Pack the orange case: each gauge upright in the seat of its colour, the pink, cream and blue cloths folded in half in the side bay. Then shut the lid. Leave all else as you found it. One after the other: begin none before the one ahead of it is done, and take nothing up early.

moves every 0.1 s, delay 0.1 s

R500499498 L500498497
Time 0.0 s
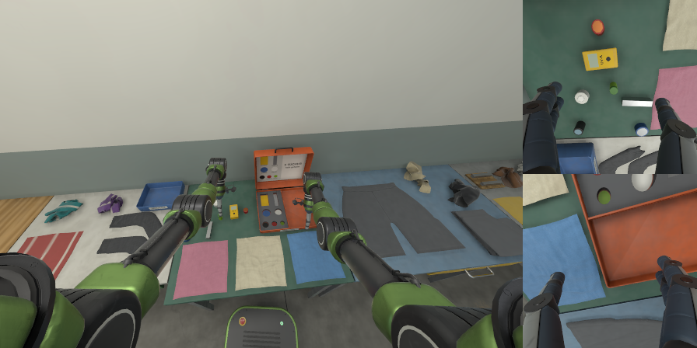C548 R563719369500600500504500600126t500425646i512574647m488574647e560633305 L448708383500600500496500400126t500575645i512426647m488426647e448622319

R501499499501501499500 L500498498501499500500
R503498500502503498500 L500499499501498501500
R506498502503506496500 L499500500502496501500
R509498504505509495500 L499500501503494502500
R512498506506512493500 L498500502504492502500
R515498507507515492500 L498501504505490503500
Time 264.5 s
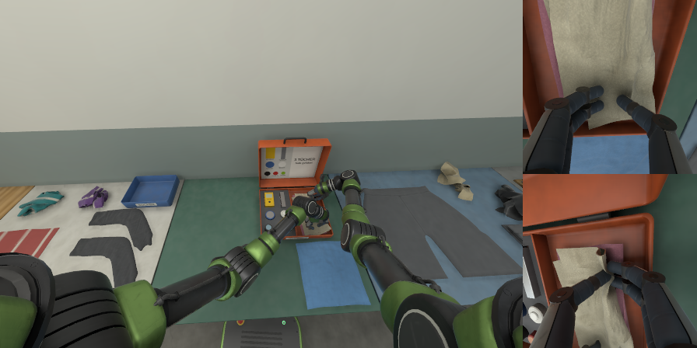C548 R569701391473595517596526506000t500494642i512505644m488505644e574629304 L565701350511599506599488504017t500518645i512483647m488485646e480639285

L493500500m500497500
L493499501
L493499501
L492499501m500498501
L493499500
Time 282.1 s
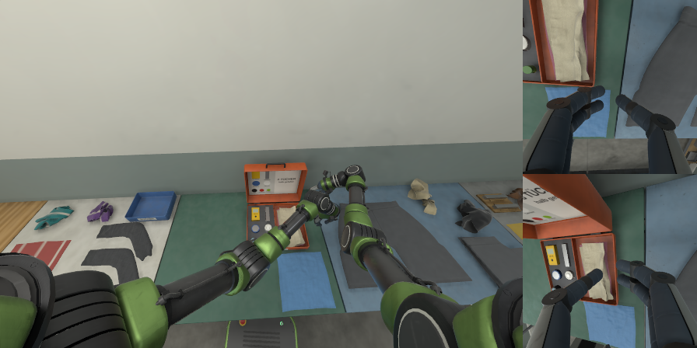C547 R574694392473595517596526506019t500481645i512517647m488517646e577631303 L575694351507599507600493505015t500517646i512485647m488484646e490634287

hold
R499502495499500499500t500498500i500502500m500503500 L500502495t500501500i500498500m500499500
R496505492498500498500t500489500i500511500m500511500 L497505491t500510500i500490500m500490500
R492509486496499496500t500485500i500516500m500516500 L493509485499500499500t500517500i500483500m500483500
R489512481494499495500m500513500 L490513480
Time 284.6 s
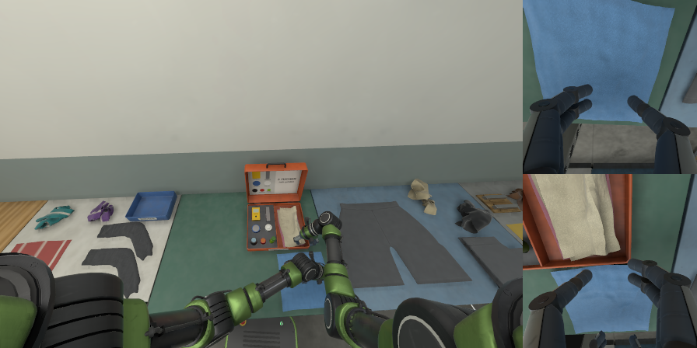C548 R557731337499600499600501506050t500466645i512533647m488533647e559655258 L560732295504600501600496505049t500534646i512467647m488467647e466654256

R492518468500500498500 L492518467500500501500
R493518471 L493518471500500502500
R494518475500500498500 L494518475500500502500
R495518479 L495518479500500502500
R496518483 L496518484500500502500
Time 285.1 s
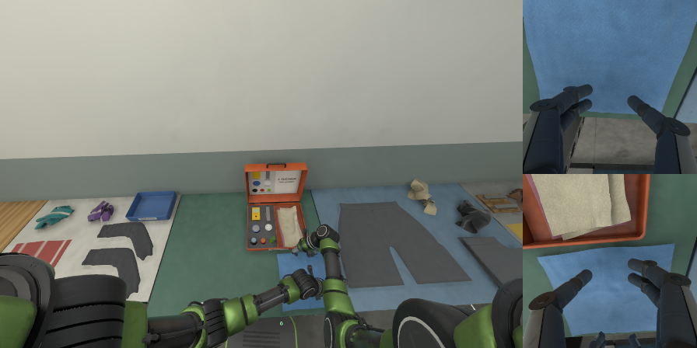C548 R554742323501600499600499506050t500466645i512533647m488533647e557660244 L557742281502600501600498505049t500534646i512467647m488467647e462658250

R497517488501500499500 L497517488500500502500
R498515492 L499515492501500502500
R499514494500500499500 L499514494
R499511497500500499500 L500511496500500501500
R499508498 L499508498500500501500
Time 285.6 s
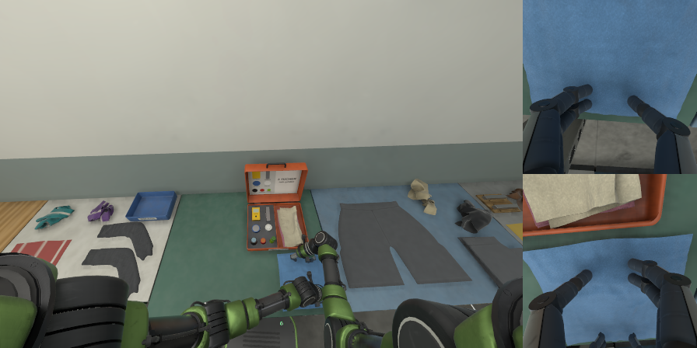C548 R554749319502600499600498506050t500466645i512533647m488533647e556660242 L556749277499600501600500505049t500534646i512467647m488467647e464658249

hold
R499502499 L499502499
hold
hold
hold
hold
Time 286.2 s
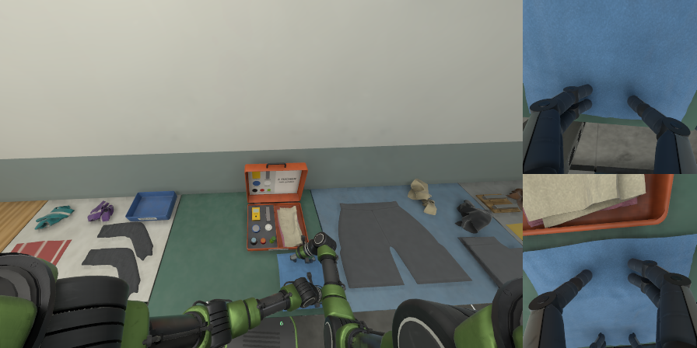C548 R554751319502600499600498506050t500466645i512533647m488533647e556660242 L556750277499600501600501505049t500534646i512467647m488467647e465657250

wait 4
R499500500 L498500500
R499502500 L496502499
R498503500 L495504499
R499505499 L496506499
R499505499 L497506499
R499505499 L498506499
hold
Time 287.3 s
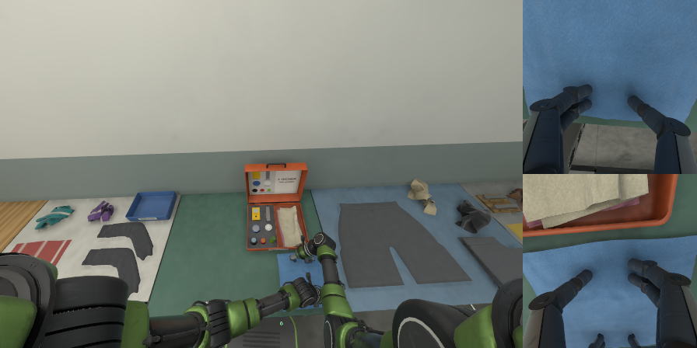C548 R553752319502600499600498506050t500467645i512533647m488533647e557660243 L555751277499600501600501505050t500534645i512467647m488467646e465657250

R500503499t500499501i500499500 L498504500
R500502499t500498501 L498503500
hold
Rt500498501
hold
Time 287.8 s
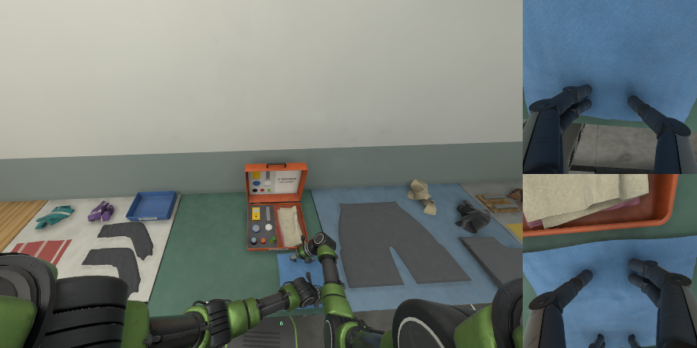C548 R554752319502600499600498506050t500467645i512533647m488533647e557660244 L556751277499600501600501505050t500534645i512467647m488467646e465658250

Ri500499500 Lm500500501
Rt500498501
Ri500499500
Rt500507501i500491500m500492500 Lt500492500i500508500m500508500
R500502499t500512500i500488500m500488500 Lt500488500i500512500m500512500
R501502499t500512500i500488500m500488500 L499502499t500491500i500512500
Rt500504499i500499500m500499500 Lt500497499i500502499m500505499
R504502499t500508498i500496499m500497499 L501503500t500494498i500503499m500510498
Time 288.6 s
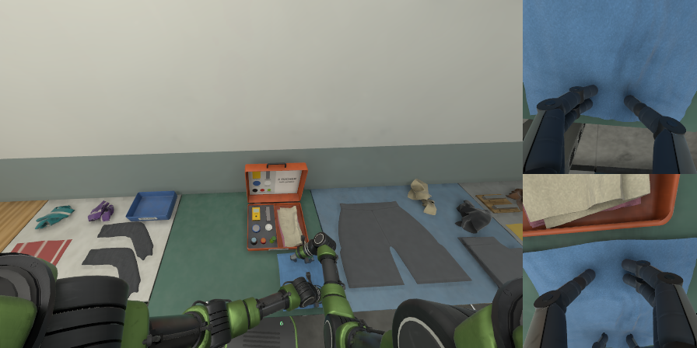C548 R553751319501600499600499506034t500472646i512523647m488524647e557660244 L555751277499600501600501505037t500527646i512477647m488469647e466657250

Rt500511497i500494498m500494498 L503502500t500491497i500505498m500512497
R504502499 Lt500491498
R503501499 L503501499
R502501499t500505499i500497500m500497500 L502501499t500497500i500503500m500505500
R501501499i500497500 L501501499t500497500i500503500m500504500
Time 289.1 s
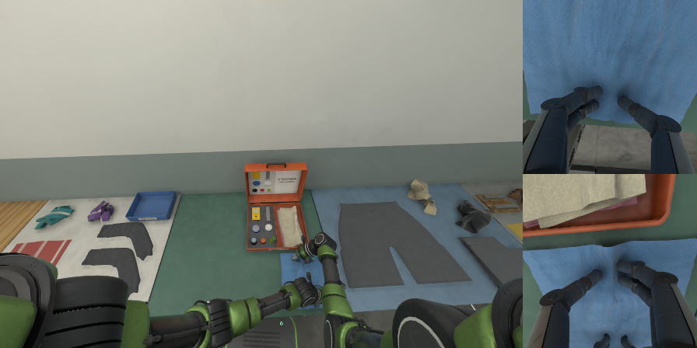C548 R554752319502600499600498506018t500482643i512517645m488517645e557660243 L556752277498600501600502505021t500519643i512482645m488479645e466657250

R501501499t500504499m500498500 L501501499m500504500
R501501499i500497500m500497500 L501502499t500497500i500503500
R502501499t500502500i500498500m500498500 L502502499m500505500
R502502499t500500501m500499500 Lt500497500i500502500m500506500
R502502499i500500501m500500501 L502502499i500502499m500507499
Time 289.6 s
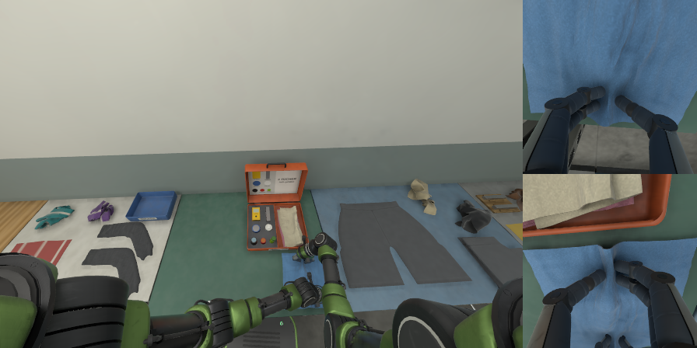C548 R555752319503600499600497506011t500486643i512514645m488514645e557660244 L557752277498600501600502505015t500515643i512486645m488479646e467657250

Rt500498501i500501501m500501501 L502502499i500501500m500507499
R502501499m500502501 L503502499t500501501m500506500
R502502499t500498501i500502501 L503501499t500502501i500499501m500505500
R503502499t500497501 L504501499t500503501i500498501m500505500
Rm500503501 Lt500503501m500505500
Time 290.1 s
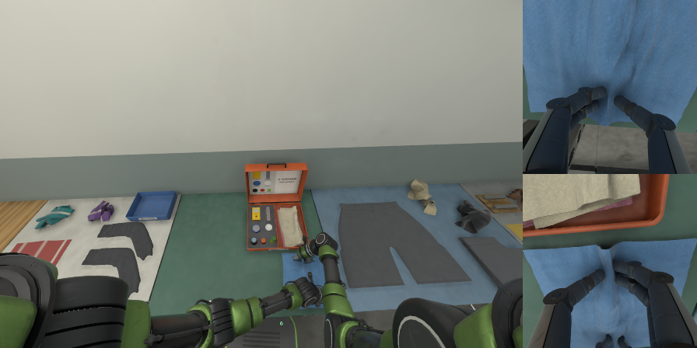C548 R556752319502600499600498506012t500485644i512513645m488514645e557660244 L557751277498600501600502505015t500515644i512486645m488478646e468657251

R503502499i500503501 L503502499
R503502499t500498501 L503502499t500502501i500499501
L503502499m500506499
R503502499i500502501 L503502499i500499500
Rt500499501 L503501499t500501500i500499500
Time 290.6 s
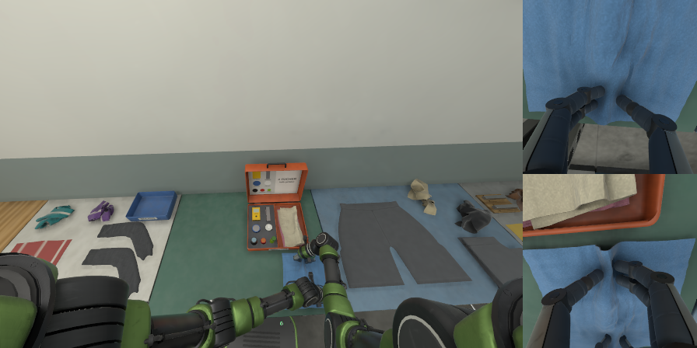C548 R557752319502600499600498506015t500482644i512515645m488515646e557660244 L558751277498600501600502505020t500518645i512485646m488476647e469657251

Lm500507499
R502502499
L501502499t500501500
R501502499
hold
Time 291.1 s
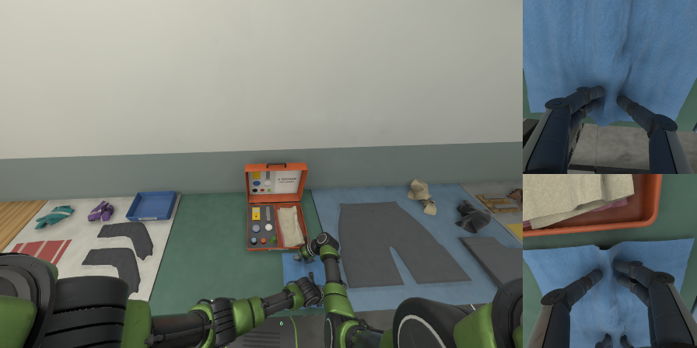C548 R557752319502600499600498506018t500481645i512515646m488516646e557660244 L559751277498600501600502505020t500518645i512484646m488478647e469657251

R501502499
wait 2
R502502499t500506499i500497499m500497499 Lt500496499i500503499m500508498
R503502499t500513495i500492497m500491497 L499502499t500488496i500509497m500514496
Rt500521491i500486494m500485494 Lt500481491i500515494m500520493
R504501500t500520490i500486494m500486494 L498501499t500482491i500515494m500518494
Rt500513494i500489496m500489496 Lt500487494i500511496m500513496
R502499500t500510496i500491497 L497500499
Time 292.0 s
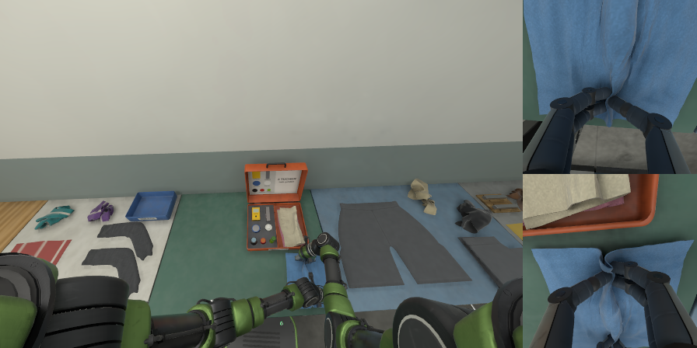C548 R558752319502600499600498506000t500495639i512507643m488508643e557660244 L558752277499600501600501505000t500506640i512493643m488492643e468657250

R501499499i500491497 L497500499i500510496
R502499499i500490496m500490496 L497500499t500488495i500511496m500511496
Rt500511495i500489496m500489496 L497500499
R501499500 L498499499m500511495
R500498500 Lt500487494i500512495m500512495
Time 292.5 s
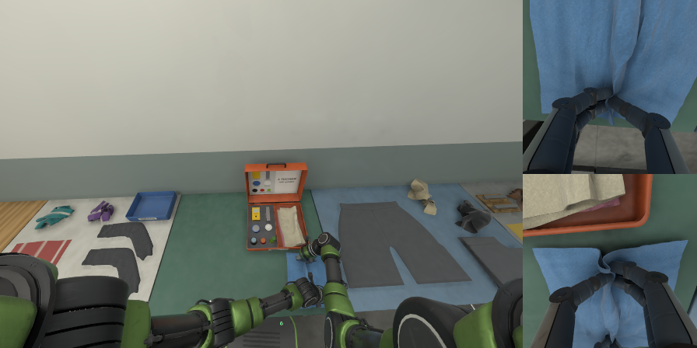C548 R559752319502600499600498506000t500495640i512506644m488507644e557660244 L557752277499600501600501505000t500506641i512494644m488493644e467657250

Rt500513494i500489495m500489495
hold
Ri500488495m500488495 Lt500486493
Lm500512494
hold
Rt500513493 Li500512495
Ri500487494m500487494
hold
hold
Rt500514493 Li500513494
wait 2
R499497499500501500500 L499497499500501500500
R499494499500502500500 L499494499500502500500
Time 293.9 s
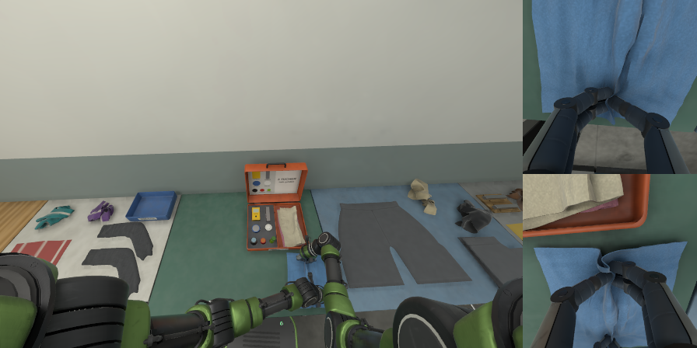C548 R559752319502600499600498505000t500495641i512506645m488507645e557660244 L557751277499600501600501505000t500506642i512495644m488493645e467657250

R498490499501504501500 L499490499500504499500
R498486499501506501500 L499486499499505498500
R498479499501506502500 L498480500499506497500
R497473499501506502500 L497473500499506497500m500513494
R496466500501503502500 L497466500499504495500
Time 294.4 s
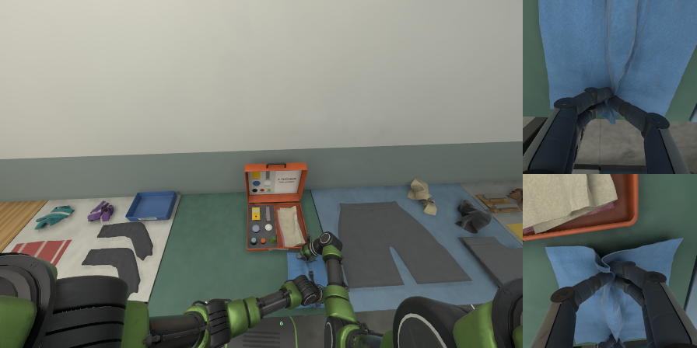C548 R558747319501600500600499500000t500495641i512506645m488507645e556660241 L557747277501600501600499500000t500506642i512495644m488493644e465657250

R494461500501501503500 L496461500499501494500
R493458501501499503500 L495459500499499493500
R492457501501498503500 L494457501498498492500
R492457502501498503500 L493457503498498492500
R491458504502498503500 L492457504498498492500
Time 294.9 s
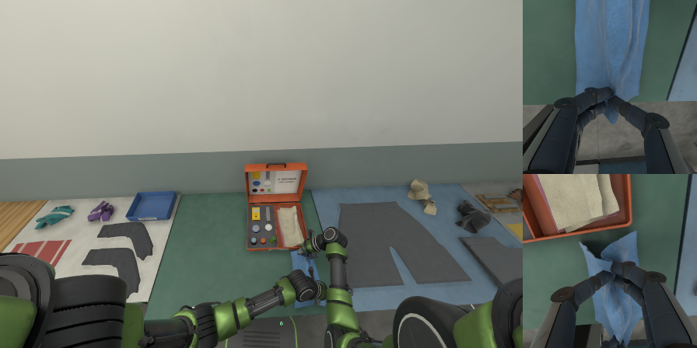C548 R556730320497600501600503499000t500495641i512506645m488507645e555660236 L556730278511599499599489499000t500506642i512495644m488493644e454659246

R489459507502498503500 L491459507498498493500
R488460510502498503500 L490460511499498494500
R486463516502498503500 L488464517499498496500
R485467522501498503500 L487468523499498497500
R484472528501498503500 L486472528
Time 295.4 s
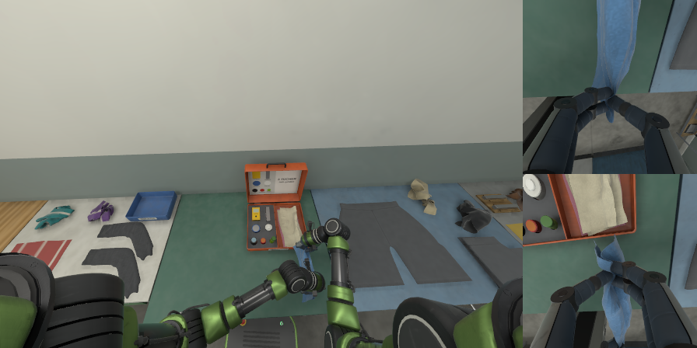C548 R551715325493600504600507502000t500495641i512506645m488507645e556660239 L552715283518598497598482502000t500506642i512495644m488493644e448660244

R484475532 L486475532499498499500
R483478533 L485477534
R482479534500499501500 L484479534
R482480534 L483480534501499501500
R481480534 L483482534501499502500
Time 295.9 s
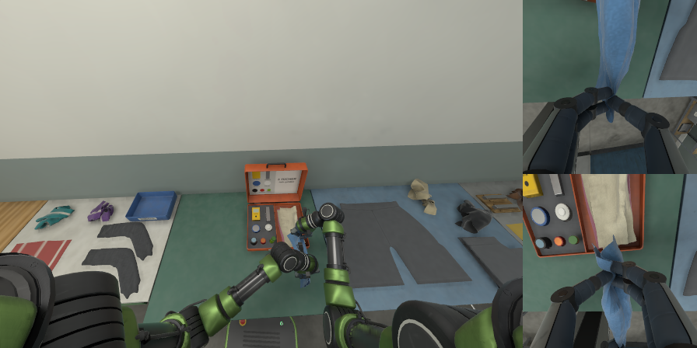C548 R546703339491600504600509504000t500495641i512506645m488507645e557656251 L547703297519598496598481504000t500506642i512495644m488493644e449656247

R481481534500499500500 L483482534501499503500
R481482535 L482483535502500503500
R481484536 L482484535502500504500
R481485536 L481486536502500504500
R480486536 L482486536502499504500
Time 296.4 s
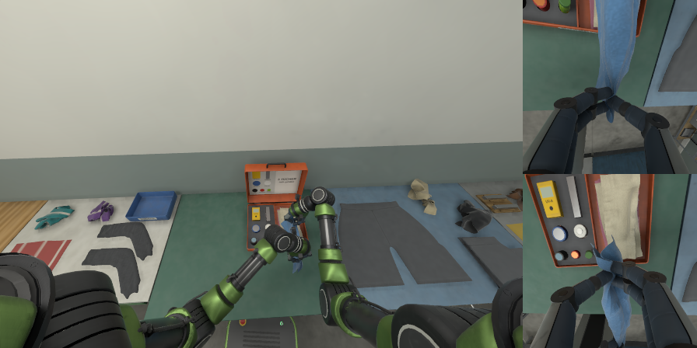C548 R538696355491600503599509505000t500495641i512506645m488507645e557653268 L540696313515599498599485504000t500506642i512495644m488493644e453656252

R480487537 L481488536502499503500
R480488537 L481488536503500503500
R480489537 L480489536502500503500
R480489537501500500500 L481490536503500503500
R480490536502500500500 L481491536
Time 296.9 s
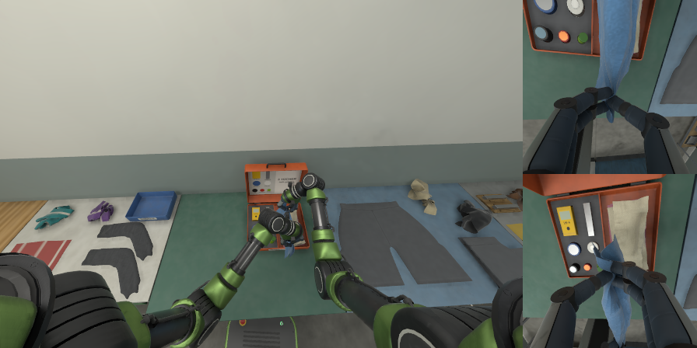C548 R530692369491600503599509505000t500495641i512506645m488507645e555647282 L532692327511599501599489505000t500506642i512495644m488493644e457655259

R481491535 L482491535503500502500
R482492532503500501500 L482492532503500502500
R484493529 L484493529503500502500
R485494526503500501500 L485495526503500502500
R487494523 L487495523502499502500
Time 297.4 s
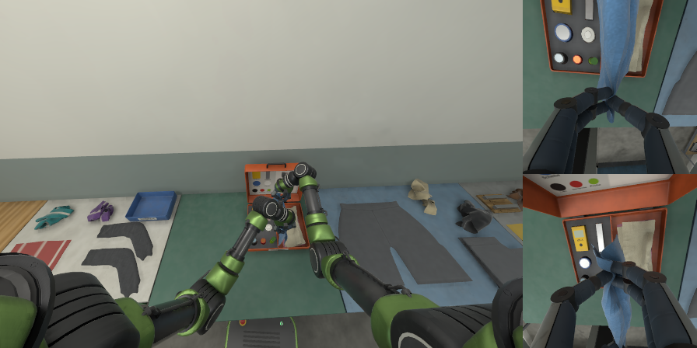C548 R524689381490599505599510505000t500495641i512506645m488507645e553642292 L526689339509600504599491504000t500506642i512495644m488493644e458654264

R489495521 L488496520502500502500
R490496517502500501500 L490497517
R492497514 L492498514502500501500
R493498510 L494498511
R495498508502500500500 L495499507
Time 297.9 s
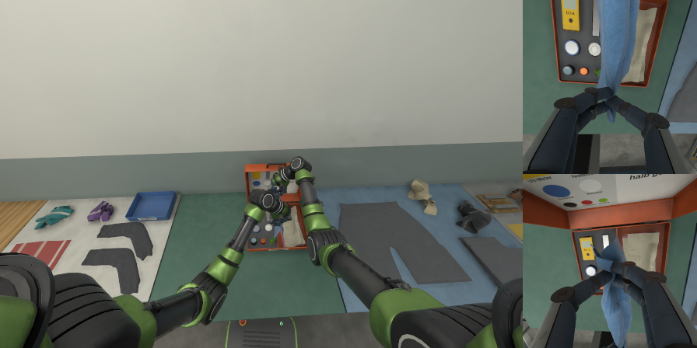C548 R520688389489599507599510505000t500495641i512506645m488507645e551636299 L522688347507600507600493504000t500506642i512495644m488493645e459652269

L497498504
R499499502501500500500
L499499500
R500499499
hold
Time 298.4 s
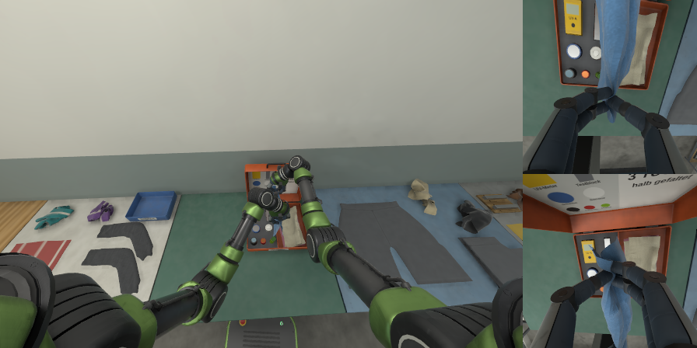C548 R519688391489599509599510505000t500495641i512506645m488507645e551635301 L521688349507600507600493505000t500506642i512495644m488493645e460652269

hold
hold
hold
R500499498
hold
hold
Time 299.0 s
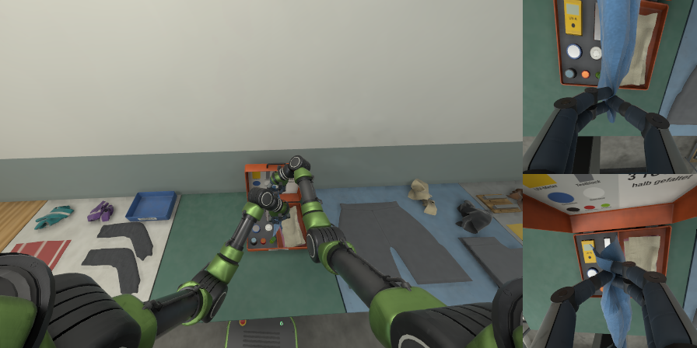C548 R519688391489599509599510505000t500495641i512506645m488507645e551635300 L521688349507600507600493505000t500506642i512495644m488493645e459652269

hold
hold
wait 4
R500502498 L500502499
R500508499e500506503 L500508499e501508502
R500517498e500515503 L500516499e501517502
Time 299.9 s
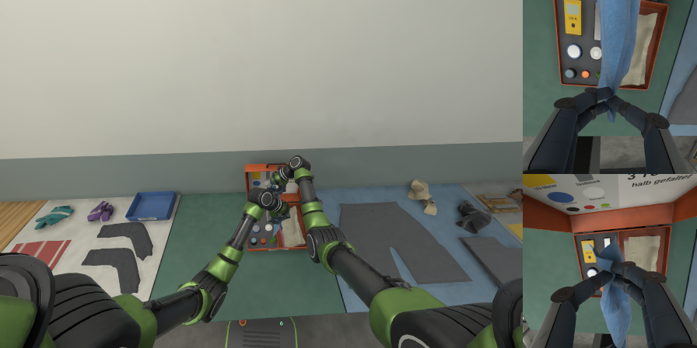C548 R519688391489599509599510505000t500495641i512506645m488507645e551635300 L521688349507600507600493505000t500506642i512495644m488493645e459652269

R499525499e500523503 L500525498e501525501
R499532499e500526503 L500532499e500528501
R499532499e500526503 L500533499e500528501
R500530499e500526503 L499531499e500528501
R500527499e500526502 L499527498e501528501
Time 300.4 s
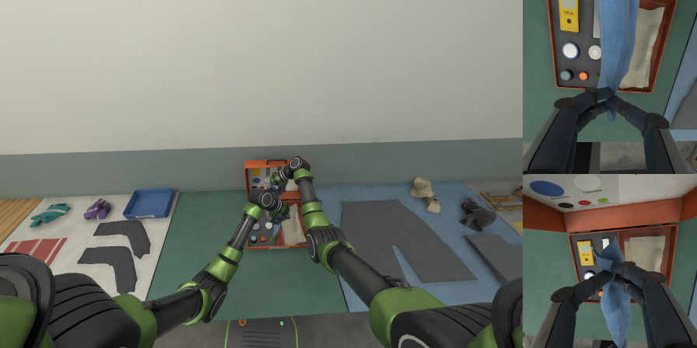C548 R520692388489599508599511505000t500495641i512506645m488507645e552639298 L523692346507600507600493505000t500506642i512495644m488493645e461656266

R500527498e500526502 L499527498e501528501
R500526498e500526502 L500527499e501527502
R500527499e500525503 L500527499e501527502
R500526499e500525503 L500526499e501527502
R500523499e500525503 L500523499e501527502
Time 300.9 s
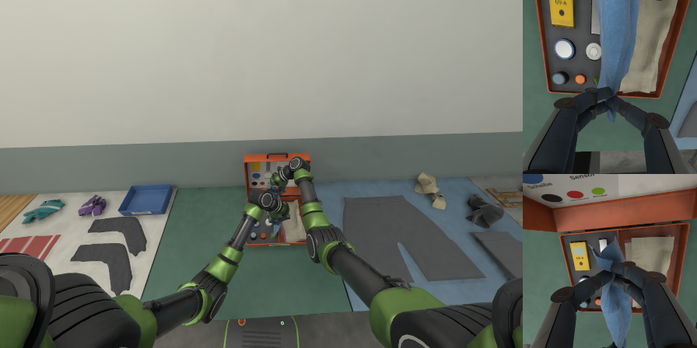C548 R520697389489599508599510505000t500495641i512506645m488507645e552643299 L522697347507600507600493504000t500506642i512495644m488493645e460661268

R500516499e500522502 L500516499e501523503
hold
hold
hold
hold
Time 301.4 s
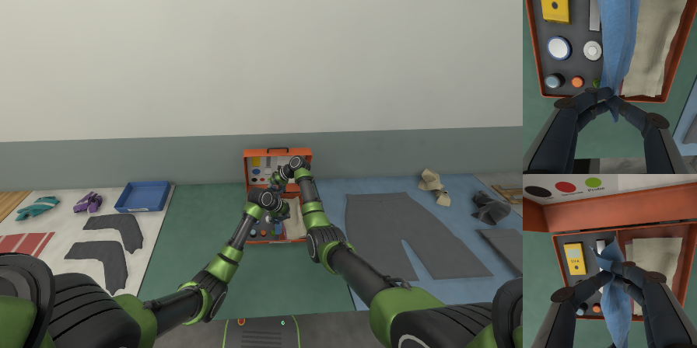C548 R519690386489599509599510505000t500495641i512506645m488507645e551637296 L521690344507600507600493504000t500506642i512495644m488493645e460654265

hold
L499500499
hold
R501502499 L501502499
R503505498 L503505498501500500500
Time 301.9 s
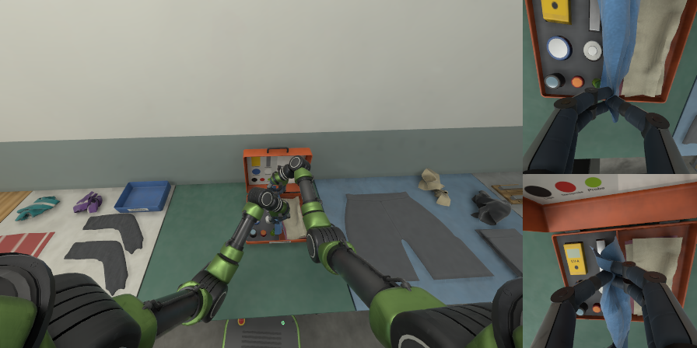C548 R519690387489599509599510505000t500495641i512506645m488507645e551637296 L521690344507600507600493504000t500506642i512495644m488493645e460654265

R506509498501500500500 L507510498
R510512498 L510513498502500501500
R513513499 L514514498502500501500
R516513500501500500500 L517512499
R518511500 L518511499
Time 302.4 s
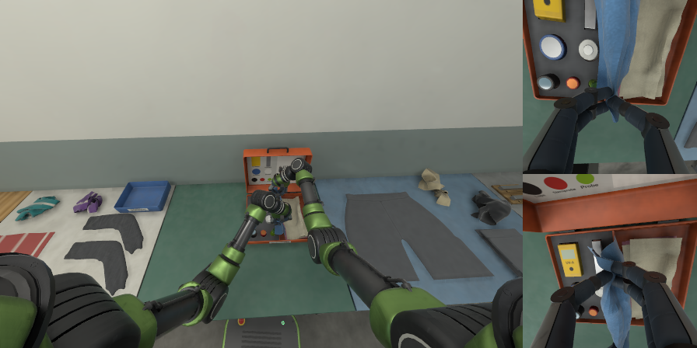C548 R522694386489599509599510505000t500495641i512506645m488507645e552637296 L524694344506599509600493504000t500506642i512495644m488493645e460654265

R520509500502500501500 L519509500501500501500
R520508499 L519508500501500501500
R520508499 L520508499502500501500
R520508499501500501500 L520508499
R519509500501500501500 L520509500502500501500
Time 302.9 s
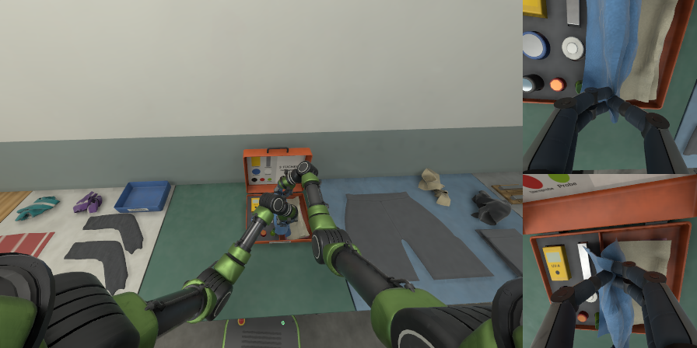C548 R530698387488599511599511505000t500495641i512506645m488507645e556638295 L532698345505599510600495504000t500506642i512495644m488493645e464653267

R519510500502500501500 L519510500
R518511500502500501500 L518512499502500501500
R517512499502500501500 L517512499
R517513499502500501500 L517512499502500501500
R517513499502500501500 L516513499502500501500
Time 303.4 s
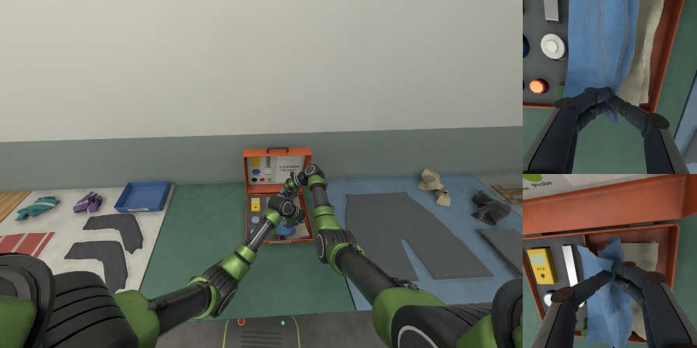C548 R537702387487598513599513505000t500495641i512506645m488507645e558638295 L539702345503599512600496504000t500506642i512495644m488493645e467652268

R516513500 L517513499502500501500
R516513500502500500500 L516513500502500501500
R516513500 L516513500
R516513499502500500500 L515514499502500501500
R515513499 L515514499
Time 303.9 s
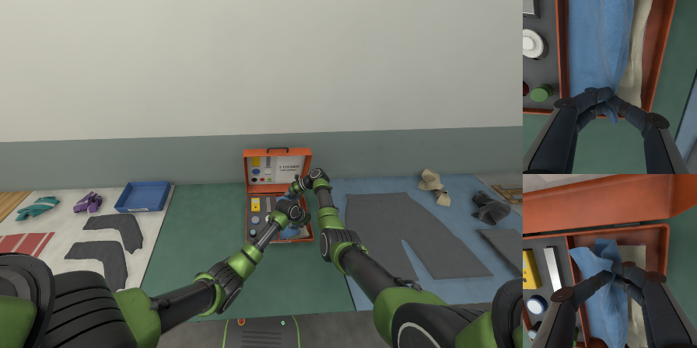C548 R544708387486598515599514506000t500495641i512506645m488507645e562637296 L546708345502599514600498504000t500506642i512495644m488493645e472650271

R514513499 L514513499502500501500
R512512499501500500500 L513513499
R510510499 L510511499502500501500
R508509499 L509509499
R506506499501500499500 L506507499501500501500
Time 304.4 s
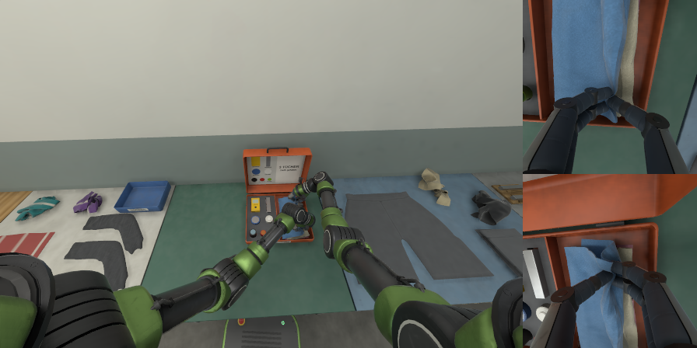C548 R550713388485598516599514506000t500495641i512506645m488507645e564636297 L552713346500599517600499504000t500506642i512495644m488493645e476648273

R504505499 L504505499501500501500
L502502499
R501501499
L500499499
hold
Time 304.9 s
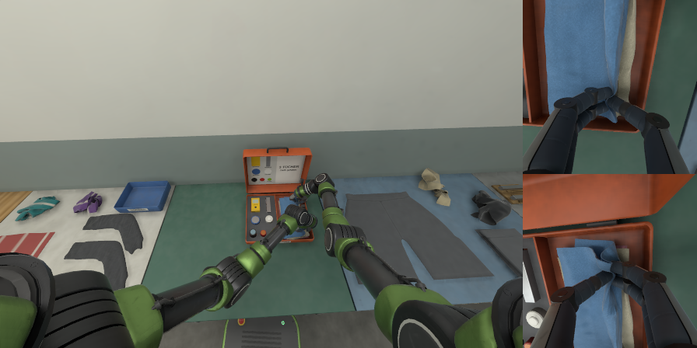C548 R551715388486598517599513506000t500495641i512506645m488507645e565635298 L553715345499598517600500504000t500506642i512495644m488493645e477647273

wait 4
R498498499
hold
hold
hold
R496496499 L497496499
R494492499500500501500 L494493499499500499500
R489486498 L489488499499499498500
R486482498499501501500 L485484498498499497500
